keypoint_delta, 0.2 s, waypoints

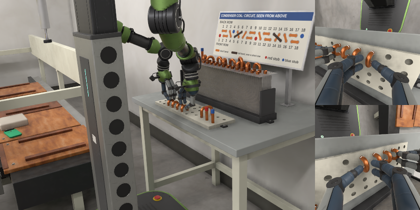R 97 470 1516, -24 87 44, -41 -50 76, 17, tips 0 -18 145, 12 16 146, -12 16 146. L 32 470 1636, 20 91 -37, -44 42 79, 17, tips 0 17 145, 12 -17 147, -12 -17 146. Base. Camera 522, -2 29 96, 100 7 0

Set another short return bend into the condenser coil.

R498505500501498504505503498t500500500i500500500m500500500 L499506499504497497501501505t500500500i500500500m500500501 B500500500
